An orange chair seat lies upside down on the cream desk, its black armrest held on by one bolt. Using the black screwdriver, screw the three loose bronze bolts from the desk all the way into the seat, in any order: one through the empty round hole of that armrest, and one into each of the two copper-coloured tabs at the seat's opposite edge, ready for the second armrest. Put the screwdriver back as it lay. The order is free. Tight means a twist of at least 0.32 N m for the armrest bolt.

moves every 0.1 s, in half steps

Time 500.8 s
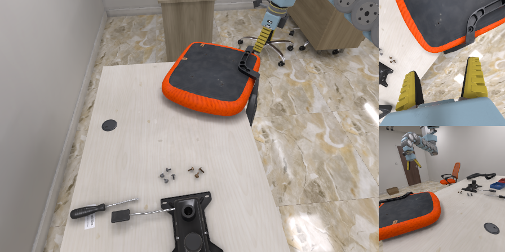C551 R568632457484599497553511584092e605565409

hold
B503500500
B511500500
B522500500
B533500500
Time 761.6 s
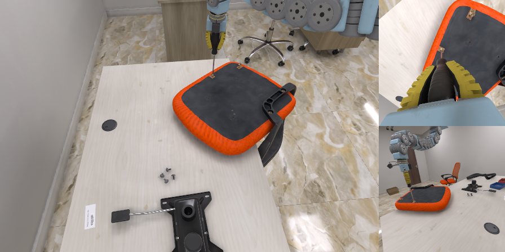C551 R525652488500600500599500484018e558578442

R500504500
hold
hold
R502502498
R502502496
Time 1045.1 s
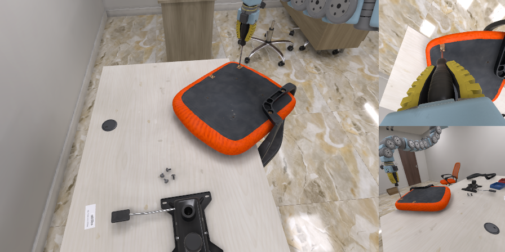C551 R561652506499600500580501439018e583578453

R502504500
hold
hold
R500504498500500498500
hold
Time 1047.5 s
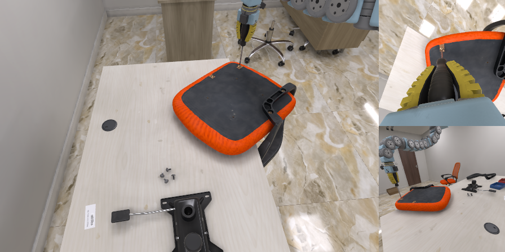C551 R561653505500600500580500440018e583577454

R502504500500508500500
R500504502500546500500
R500504502500586498500
R502504502500604498500
R504504500500610500500
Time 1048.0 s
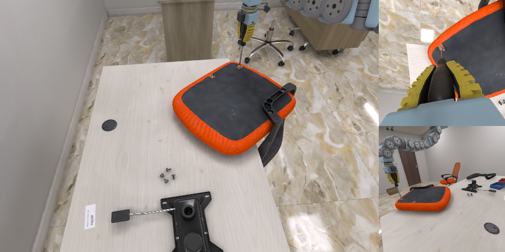C551 R561653506500600500536500407018e582578454

R504504500500610498500
R502504500500608498500
R502504500500610498500
R504504498500610498500
R504504498500608498500
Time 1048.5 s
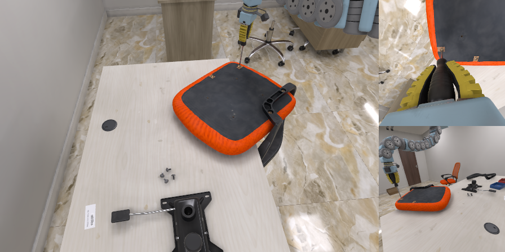C551 R562653506500600500437500422018e580579453

R504502498500610498500
R504502498500610498500
R502502498500610500500
R502502498500610500500
R502502498500608500500
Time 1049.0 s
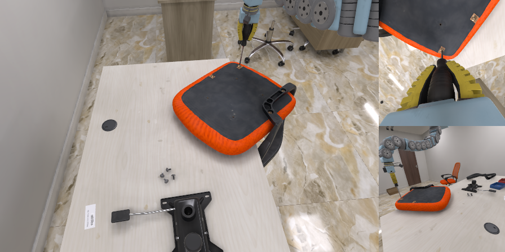C551 R562653506500600500401500516018e579579452

R502504498500610498500
R500504496500612498500
R502502496500612498500e487486495
R502502496500608500500
R502502498500606498500
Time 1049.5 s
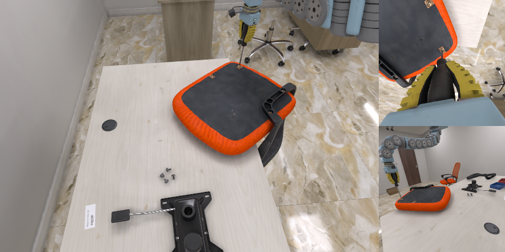C551 R562653506500600500456500590018e576575452

R500502496500606498500
R500502496500606496500
R500502496500606496500
R502504496500602498500
R502504498500568500500
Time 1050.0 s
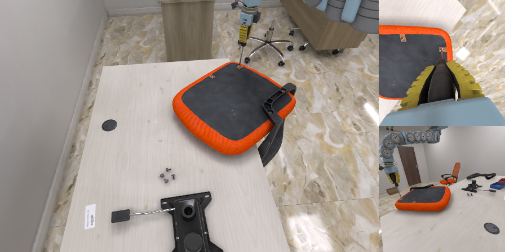C551 R562653505500600500561500579018e572565454

hold
R502502498500504498500
hold
hold
R502498500498486498500
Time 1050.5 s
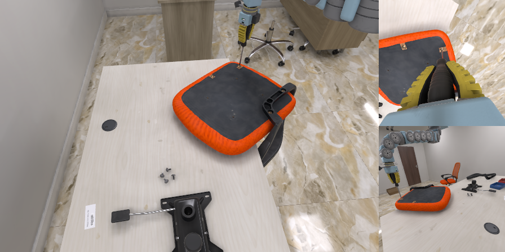C551 R562653505500600501570499572018e572565453

R502494500498476498500
R502492500498482500500
R500492500500486500500
R498494500500454498500
R498496502498414498500
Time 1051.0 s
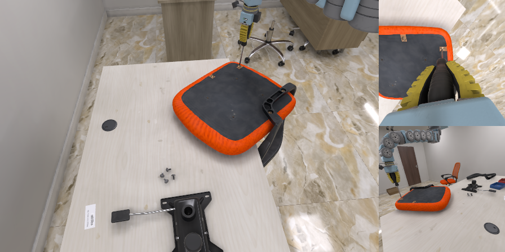C551 R562652505501600500548500588018e572564454

R500498504498398500500e507498505
R498498502500394502500
R498498500500392502500
R498498500500392500500
R500500498498390500500
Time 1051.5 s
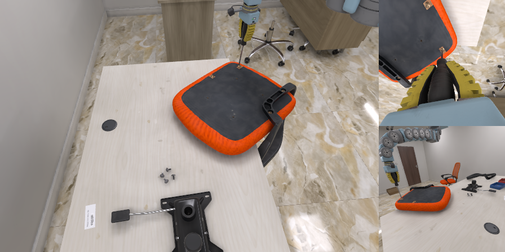C551 R562652505500600500450500587018e572560456

R498500500498388500500
R500498502500390500500
R498498502500390502500
R500498500498390500500
R502502498498390500500
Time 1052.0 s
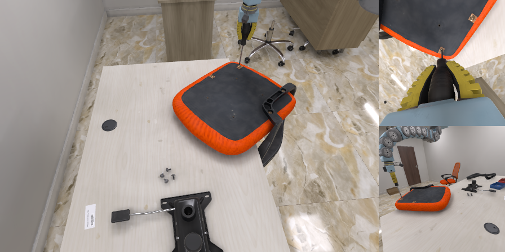C551 R561652505501600500400501497018e575555460

R498500500498390502500
R498498504498388502500
R500500502500390502500
R500500498500390500500
R500500498498390500500
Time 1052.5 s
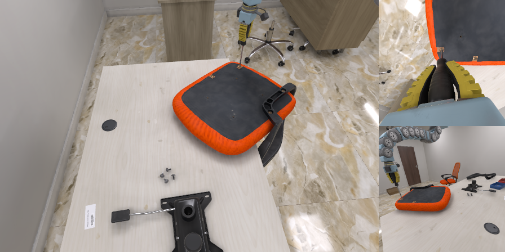C551 R561652506501600500454501411018e580556461

R500502500498390500500
R500500502500388502500
R500500500500390502500
R500502500500392502500
R500502502500394500500
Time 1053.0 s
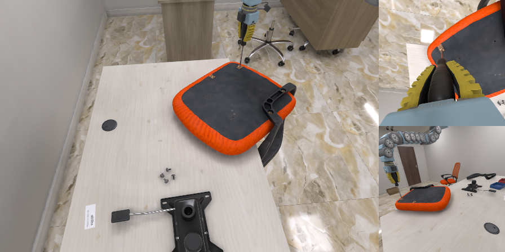C551 R561652505500600500556500417018e584564459

R498500502500426500500
R500500500500470500500
R502502498
hold
hold
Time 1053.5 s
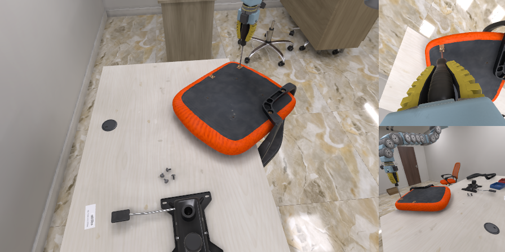C551 R561653506500600500580500440018e585565459

R498500500
R496498498
R496498498
hold
hold
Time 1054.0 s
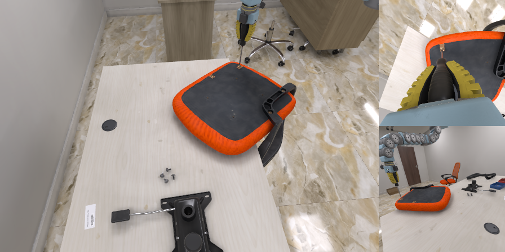C551 R560652505500600500580500440018e584565458

hold
R500500500
R502502502
hold
R500502500
R500502500
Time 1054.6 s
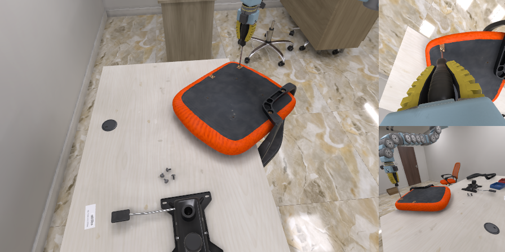C551 R561653506500600500580500440018e584566458

hold
hold
hold
R500502500
R500504500500508500500
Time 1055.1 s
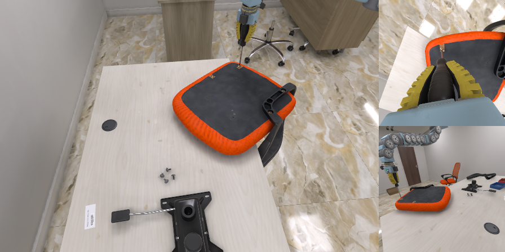C551 R561653506500600500579500439018e584566458

R500504500500546500500
R500504502500588500500
R502504502500606500500
R504504502500606500500
R504504502500584500500
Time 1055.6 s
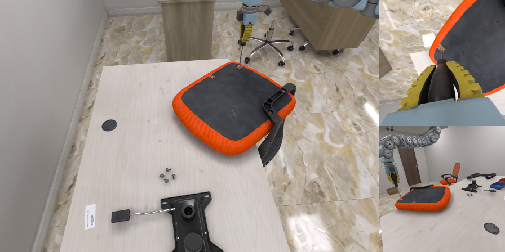C551 R561653506500600500517500401018e584570457

R502504502500558500500
R500504500502542500500
R502502500500538500500
R502504500500538500500
R500504502500540500500
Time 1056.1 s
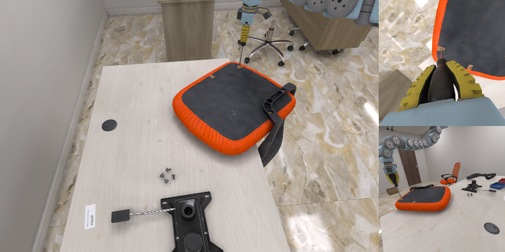C551 R561653506500600500469500405018e583575455

R502504498500566500500
R504504500500596500500
R502504500500608500500
R502504500500610498500
R502504498500610498500
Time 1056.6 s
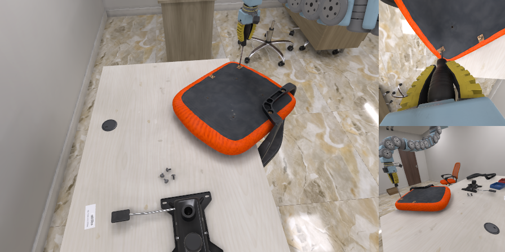C551 R562653506500600500405500468018e582579454

R504502498500610500500
R504502498500590500500
R502502500500560500500
R500502500500542498500
R502502500502538498500
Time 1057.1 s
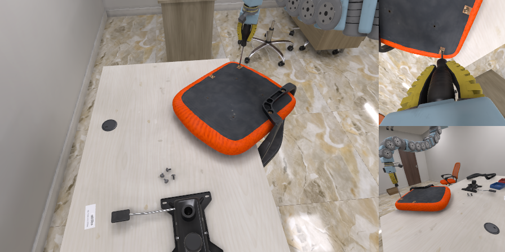C551 R562653506500600500404500529018e581580452

R502502500500536498500
R502502500500536500500
R502502500500548498500
R502502498500576498500
R502502500500600498500
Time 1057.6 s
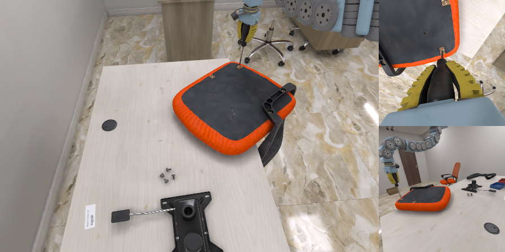C551 R562653506499600500437500577018e580581452

R502502498500608498500
R502502498500602498500
R502502498500576498500
R502502500500550498500e496498502
R502502498500538498500
